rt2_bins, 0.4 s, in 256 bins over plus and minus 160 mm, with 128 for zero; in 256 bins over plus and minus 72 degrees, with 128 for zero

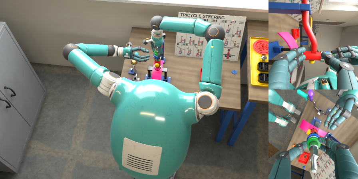R 433 91 310, 0 0 -100, 78 63 0, 27, tips 0 -23 145, 12 20 146, -12 22 146. L 468 167 218, 13 -99 -2, -1 -2 100, 42, tips 0 30 146, 12 -29 147, -12 -29 147. Base. Camera -630 -194 1704, 48 21 -85, 29 -95 -7

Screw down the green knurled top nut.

0 128 128 128 128 128 81 230 128 128 128 128 128 128 128 128 128 128 128 128 128 128 128 170 128 128 128 128 128 128 128 128 128 128 128 128
